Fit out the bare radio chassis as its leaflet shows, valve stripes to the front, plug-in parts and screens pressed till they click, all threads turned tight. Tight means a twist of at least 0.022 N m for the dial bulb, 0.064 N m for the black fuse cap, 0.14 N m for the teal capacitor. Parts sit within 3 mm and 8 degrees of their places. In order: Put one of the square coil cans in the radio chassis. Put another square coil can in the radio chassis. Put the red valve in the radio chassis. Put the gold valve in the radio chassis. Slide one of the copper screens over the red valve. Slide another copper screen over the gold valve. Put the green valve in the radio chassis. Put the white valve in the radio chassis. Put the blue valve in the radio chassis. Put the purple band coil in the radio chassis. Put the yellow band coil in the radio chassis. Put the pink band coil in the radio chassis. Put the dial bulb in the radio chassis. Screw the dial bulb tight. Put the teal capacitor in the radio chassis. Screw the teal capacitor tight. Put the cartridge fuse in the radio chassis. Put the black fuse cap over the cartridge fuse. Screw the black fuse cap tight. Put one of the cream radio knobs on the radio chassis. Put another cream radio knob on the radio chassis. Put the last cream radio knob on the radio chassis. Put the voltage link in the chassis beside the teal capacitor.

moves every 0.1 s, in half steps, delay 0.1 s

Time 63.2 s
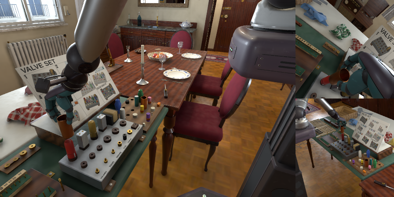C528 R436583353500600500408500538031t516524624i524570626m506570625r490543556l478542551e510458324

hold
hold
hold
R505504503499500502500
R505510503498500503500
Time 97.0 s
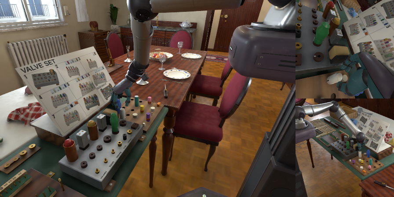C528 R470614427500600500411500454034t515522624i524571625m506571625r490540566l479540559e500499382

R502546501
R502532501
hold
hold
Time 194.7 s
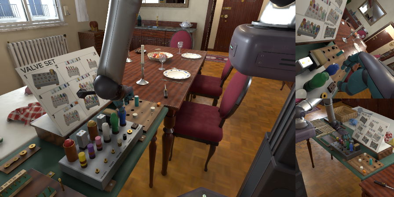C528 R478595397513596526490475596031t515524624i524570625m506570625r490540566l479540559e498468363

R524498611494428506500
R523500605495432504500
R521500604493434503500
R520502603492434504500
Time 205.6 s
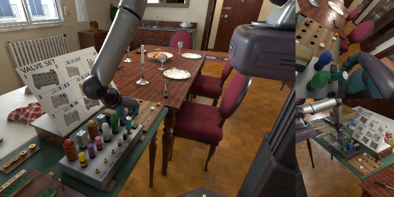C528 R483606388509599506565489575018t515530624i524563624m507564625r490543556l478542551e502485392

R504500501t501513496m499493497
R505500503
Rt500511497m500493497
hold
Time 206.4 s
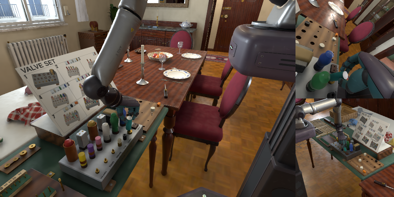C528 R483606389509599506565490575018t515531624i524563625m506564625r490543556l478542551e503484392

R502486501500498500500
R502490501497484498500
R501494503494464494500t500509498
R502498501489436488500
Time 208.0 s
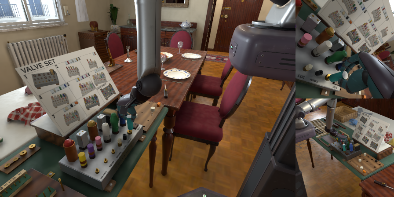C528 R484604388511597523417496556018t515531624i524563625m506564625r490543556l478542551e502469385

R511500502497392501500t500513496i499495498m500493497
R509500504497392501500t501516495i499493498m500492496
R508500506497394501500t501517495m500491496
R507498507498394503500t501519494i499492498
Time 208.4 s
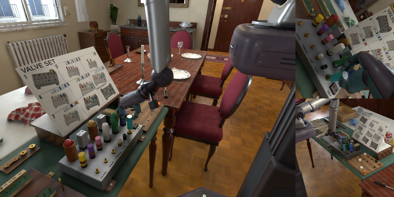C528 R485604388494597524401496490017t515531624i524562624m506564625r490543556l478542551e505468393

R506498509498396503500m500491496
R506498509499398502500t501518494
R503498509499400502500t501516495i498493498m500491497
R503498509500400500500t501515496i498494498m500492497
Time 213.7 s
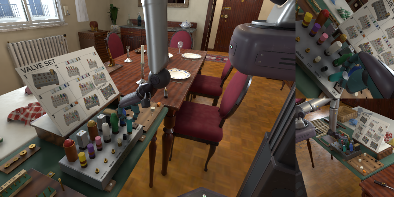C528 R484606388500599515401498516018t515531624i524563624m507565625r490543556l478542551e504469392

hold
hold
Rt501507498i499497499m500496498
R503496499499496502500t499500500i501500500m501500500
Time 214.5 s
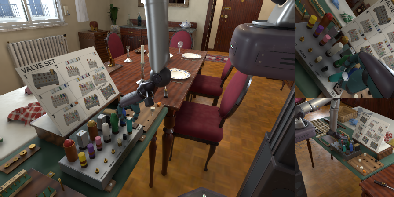C528 R484606388497599514400497505024t515528624i524566624m506568625r490543556l478542551e505469394

R507502507491414506500i500501501r500498504l500499501
R507502507491412503500r500499503l501497503
R509502508491414503500r500497504l500499503
R507500507492416502500i500501500r500499505l500499505e534506550
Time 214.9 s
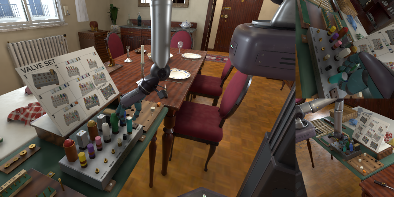C528 R484606388489599507409493459027t515526624i524567625m506569625r490541559l479540553e512469406

R507500507492416502500e514508522
R504500508491412499500r500501503l501499504e487512487
R503500507489400498500r500500502e463528455
R501500506489388495500r500500502
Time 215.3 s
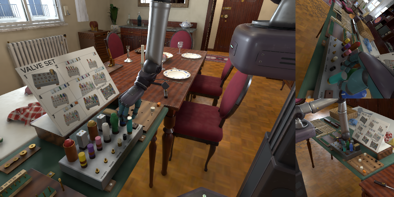C528 R484606389487599497439489422028t515526624i524568625m506569625r490540564l479539559e515470412

R501502506488378492500
R499500504491376489500
R498500503493392488500
R497500501495412489500
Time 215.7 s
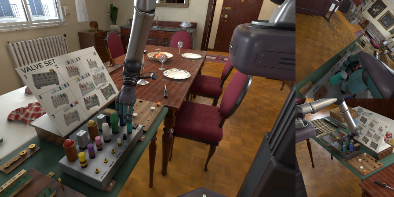C528 R484606390497599485500485401028t515526624i524568625m506569625r490540566l479539559e507477400

R498500499497446493500
R501500498498472496500
hold
hold
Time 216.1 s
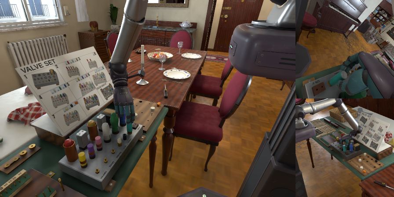C528 R484606389506598483530482406028t515526624i524568625m506569625r490540566l479539559e503485392

hold
Rt500504500i500495500m500495500
R502498501500502500500t500505500
R502498501502504501500i500495500m500495500
R502498501500510500500i500500499m500499499
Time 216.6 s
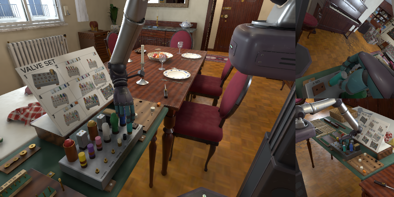C528 R484606389506598483530482406022t515528624i524564625m506565626r490540566l479539559e503485392

R504498501500526500500t501512496i499495498m500496497r500500498l500500499
R504500501500548500500t502521493i498491497m500492496r500500497l500500497
R507498500500578500500t503524491i498489497m500490496r500500497l501500497e528460555
R510498500499604502500i498488496m500489496r500500497
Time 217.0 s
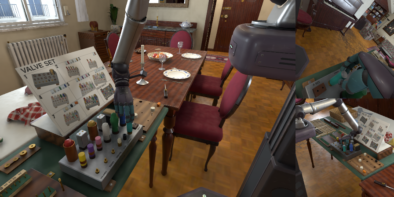C528 R484606390504598483518483403018t514531624i524563625m506563624r490540564l479539558e504484394

R511498498499622502500r500500497l501501498
R511498498499628502500m499490496l500500498
R509498497500628500500t504523492r500500497l500500498
R508498496500622500500l500500498e586486604
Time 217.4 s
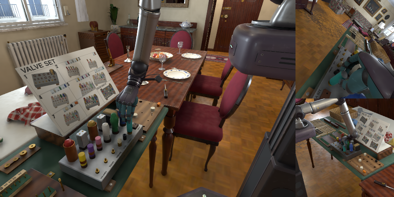C528 R484606390492598484458482411017t514531624i524563625m506563624r490540561l479540555e511476407

R508498496500612500500r500501497l500501498e574500584
R508498496498604499500
R506500494498600499500
R506500494501602498500r500501499l500501499
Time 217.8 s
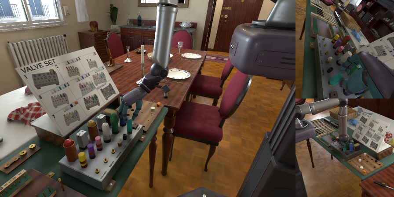C528 R484606389484598492412482456017t514531624i524563625m506563624r490541558l479540552e522474421

R504498493501606498500
R504498493503612499500
R503500492503620499500t505523491r499501499l500501499
R503498492503624499500
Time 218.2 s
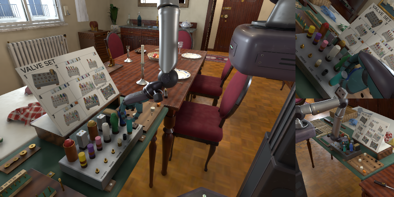C528 R484606389482598501402482513017t513531624i524563625m506563624r490542557l478541552e519478418

R501498491504628498500e468564462
R500498493504630498500
R498498492501632498500
R497498493501632498500
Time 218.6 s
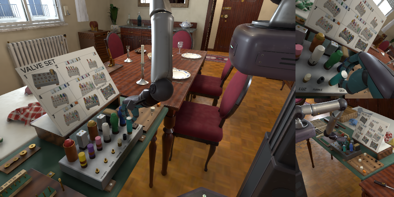C528 R484606389488598513435483574017t514531624i524563625m506563624r490542556l478542551e514487412

R496498495501632498500e496576481
R495498497501632498500
R496498499501634498500
R496498499500630500500
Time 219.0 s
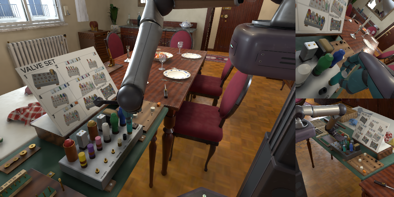C528 R484606388500598517502483598017t514531623i524563625m506563624r490542556l478542551e513499409

R497498501500612500500
R499498502500588500500
R499498502500554500500
R499498502500528500500
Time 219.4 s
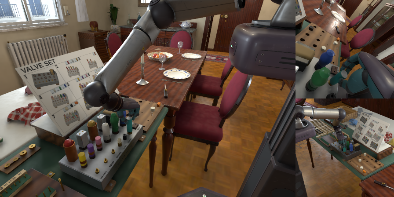C528 R484606388511599513562483576017t515532623i524564625m506563624r490542556l478542551e514508407

hold
hold
hold
R503498499500478500500t503517495i498490497m500492497
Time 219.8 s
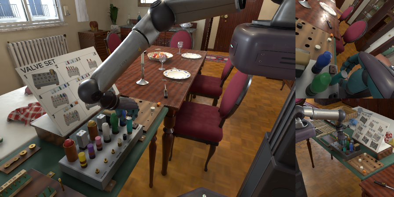C528 R483606389513598512571483568017t515532623i524564625m506563624r490542556l478542551e514509407

R504498498500454500500t501506498i499497499m500497499
R505498496500418500500t500499500i500501500m500501500
R507498497502392501500t499497500i500503500m500503500
R507498497502374501500t499497500m500503500
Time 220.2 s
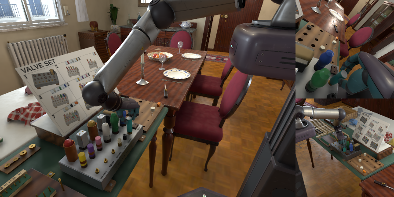C528 R484606388510598514555483581019t516530624i523565625m506564625r490542556l478542551e513507407

R508498498500368500500i500501500
R511498498500368500500i500499500m500501500e497430512
R512498501500368500500i500499500e503432517
R513498502500368500500
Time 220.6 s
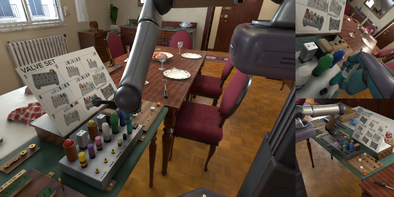C528 R484606388497598517487482598024t515528624i523567625m506567625r490542556l478542551e511495407

R511498502500366500500t500499500
R511498505500366500500t500498500i500501500r500498503l500499501e518434524
R510498507500368500500m500501500r500498506l501498505e529438536
R507500507498372499500i500501500
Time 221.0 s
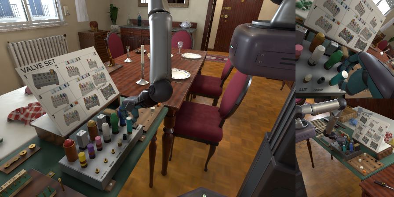C528 R484606388486598511423482561025t515527624i523567625m506567625r490542557l478542551e512484410

R506500509497378501500i500501500m501501500
R503500509499386502500t500499501r500499503l500500502
R503500509499394502500r500500502
R502498508500400500500r500500502l500500502
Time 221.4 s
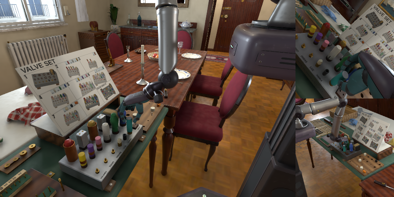C528 R485606389482598499402482496028t515525624i523568625m506568625r490540562l478540556e518476417

R500498507500406500500r500500502e514486512
R497498508500402500500l500500502e470490465
R496498507500396500500e437504429
R495498504498382499500
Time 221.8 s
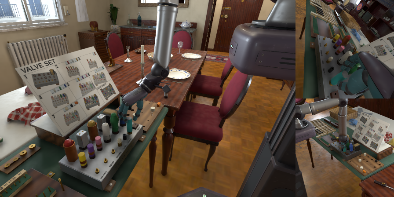C528 R485606389485598491419482445029t515525625i523568625m507569625r490540565l478540558e521473419

R496498502499374497500l501499501
R497498501499368497500r500500501
R496498499499370497500
R494500498499386497500
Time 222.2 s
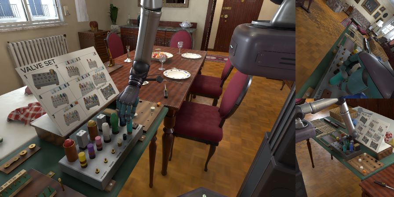C528 R484606390494598483472482406029t515525625i523568625m507569625r490540566l479539560e509477404

R495500497499410497500
R497498498500444500500
R499498497500472500500
hold
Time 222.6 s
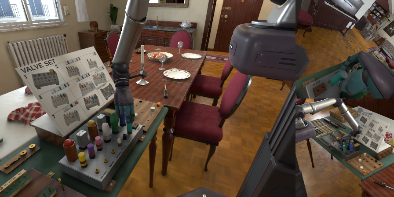C528 R484606390505598483527483405029t515525625i523568625m507569625r490540566l479539560e503485393

hold
hold
R502500501500502500500t500506500i500496501m500496501
hold
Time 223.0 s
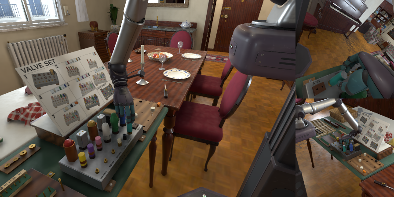C528 R484606389506598484531483406028t515525625i523568625m507568625r490540566l479539560e503485392

R502498501500504500500t500506500i500495500m500495500
R503498499500508500500t501503499i500498499m500499499
R503498499500526500500t501512496i499495498m499496498r500501498l500500498
R504498501500548500500t502521493i499491497m499492496r500500497e519474540
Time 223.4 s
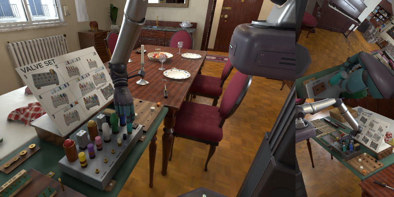C528 R484606390505598484528483406021t515529625i524564626m507565625r490540566l479539560e503485392

R507498500499580502500t503524491i498489496m499490496r500500497l501500497
R510496500499604502500t503524491i498487496m500489496r500500497
R511496498499622502500r500500497l501501497
R509496497500628500500t504524491r500500497
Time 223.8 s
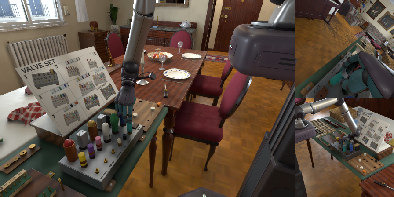C528 R484606390497598483484483403017t514531624i524563625m506563625r490540562l479539556e507480400

R508498496500628500500r500500497l500500498
R508498496500622500500r500501497l500500498e584482600
R508498496500612500500t504522492i498490496m500491496l500500498
R505498496498604499500
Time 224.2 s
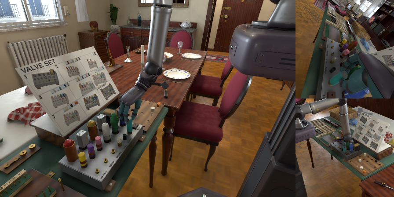C528 R484606390486598489424482438017t514531624i524563625m506563625r490540559l479540553e518473415

R506498494498600499500t504520494i498490497m500492497r500501498l500501498
R506498494500600500500t505520493
R504498493502606501500t505521493m499491496r500501499l500501499
R504498493503612499500t505520493i499491497r500501499l500501499
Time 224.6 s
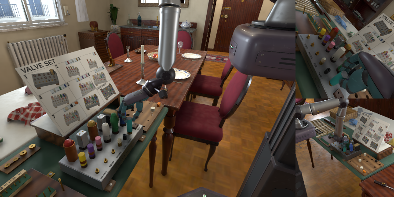C528 R484606389483598496402482490017t513531624i524563625m507563625r490541557l478541551e522476421

R503498492503620499500t505519494m500492497
R503498492504624498500t505518494r499501499
R501498491504628498500e466562460
R500498493504630498500e477568470
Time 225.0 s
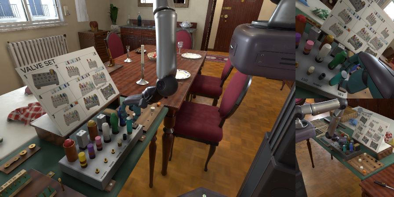C528 R484606389485598508417483553017t514531624i524563625m507563625r490542556l478542551e516482415

R500498493503632499500r500501500
R497498493501632498500
R496498495501632498500e496576481
R495498497501632498500t505519494i498490497m499491496
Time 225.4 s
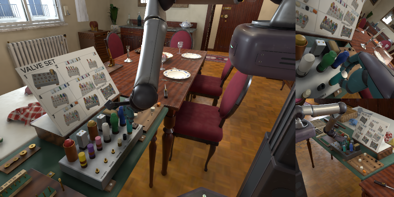C528 R484607389495598516475483595017t514531624i524563625m507564625r490543556l478542550e513493410

R496498499501632498500
R494498501501630498500
R496498502501612498500
R498498503500588500500
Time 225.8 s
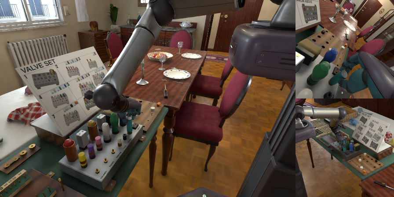C528 R484607388508598515546483587017t515531624i524563625m506563625r490543556l478542550e513505408

R499498502500554500500
R501498503500528500500
hold
hold
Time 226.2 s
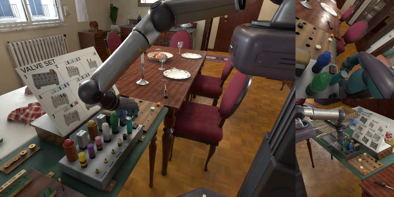C528 R483607388513598512570483569017t515531624i525564626m506563625r490543556l478542550e514510407

hold
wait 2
R503496499500478500500t502509497i498494498m500496498
R504496498500454500500t501500500i500500501m500499500
R505498496500418500500t500498500i500502500m500502500
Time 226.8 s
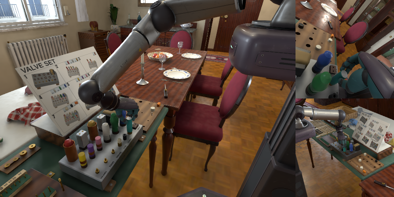C528 R484607388512598513567482572018t516531624i524564626m506564625r490543556l478542550e514510407

R507498497502394501500t499496500i500504500m500504500
R509498497500376500500i500503499m500504500
R511498498500368500500
R511498498500366500500i500501500r500498502l500499502e497428512
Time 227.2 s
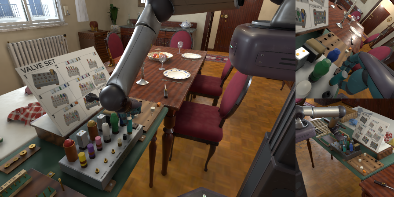C528 R484606388503598518515482597026t515527624i524568626m506568625r490543556l478542550e512502407

R512498501500366500500t500499500r500499504l500499503e502426516
R511498502500368500500r500497504l501498506e508430520
R512500503500368500500r500499505l501500504e511428522
R511500505500368500500t500499500r500500504l500500502e518432527
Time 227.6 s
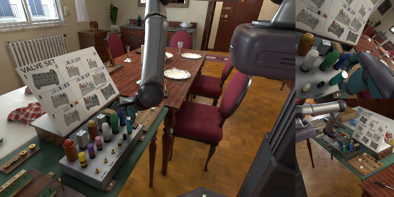C528 R484606388490598515443482580028t515526624i524569626m506568625r490541560l478540555e512490409

R508500506498368499500r500500504l500500502e528440533
R507498507497372501500r500500502
R506500509497376501500m501500500r500500502
R505500511499384502500r500500502l501500501
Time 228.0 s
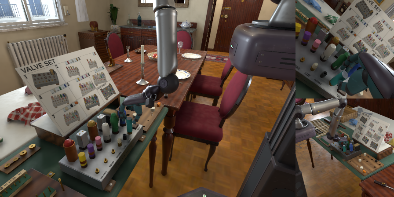C528 R484606388483598504404482521028t515525624i524569626m506568625r490541564l478540558e515480414

R503500509500392500500
R502500508500402500500l500500501
R500500507500408500500l500499501e512490511
R497498508500404500500e469492464
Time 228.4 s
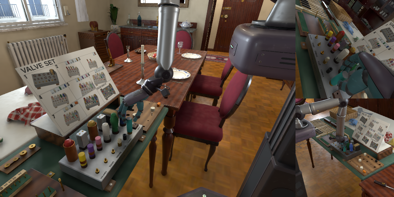C528 R485607389484598493409482461028t515525624i524569626m507568625r490540566l478540559e522475421

R496498507500396500500e437498429
R496498502498384499500e421514406
R497498501499374497500
R497498501499368497500
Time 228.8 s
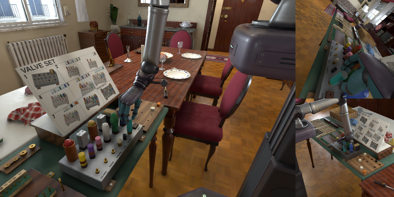C528 R484607390489598486447482417028t515525624i524569626m507568625r490540566l478539559e515474413

R494498501499368497500
R494498498499386497500
R495498497499410497500
R498498496498444499500
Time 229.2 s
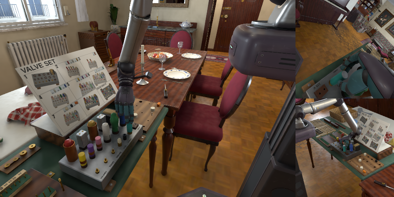C528 R484606390502598483514483402028t515525624i524569626m507568625r490540566l478539559e505482397

R498500499500472500500
hold
hold
hold
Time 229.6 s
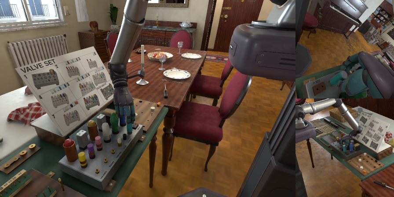C528 R484607390506598483531483406028t515525624i524569626m507568625r490540566l478539559e503486392

R503498499500502500500t500504500i499494500m500495500
hold
R503498499500504500500t500504500i500494499m500495500
R503498499500510500500t500499500i500498499m500499500
R504498501500526500500t501509498i499495498m499496498r500500499l500500499e511490527
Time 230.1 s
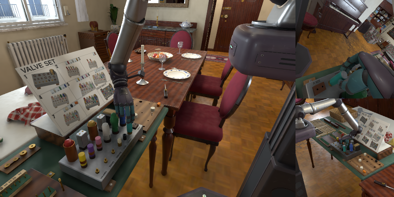C528 R484606389506598484530483406021t515528624i524564626m507564626r490540566l478539559e503486392

R504498501500548500500t502519494i498491497m499492496r500500497l501500497
R506498502499578502500t503525491i498488496m499489495
R509498501499604502500r500500497l501501497
R510498500499622502500t503523492i498487496r500500497
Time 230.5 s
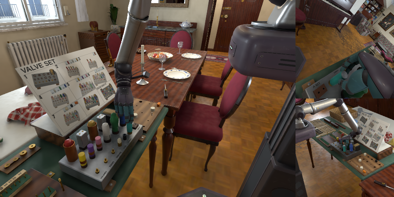C528 R484607389503599483514483402018t515530624i523562625m506563625r490540564l479539557e505482397

R511498498500628500500r500500497l501501498
R509498497500628500500r500500497l500500498
R507498497500622500500r500500497l500500498e588486605
R507498497500612500500
